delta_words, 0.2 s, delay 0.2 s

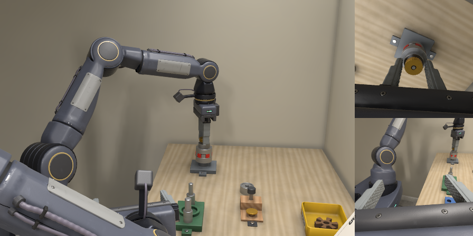R -83 356 670, -22 12 97, 97 -2 23, 110. L 85 452 1282, 0 100 0, -20 0 98, 40. Base. Camera 560, 0 29 96, 100 0 0

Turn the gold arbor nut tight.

R right 0 L right 0 ccw 52
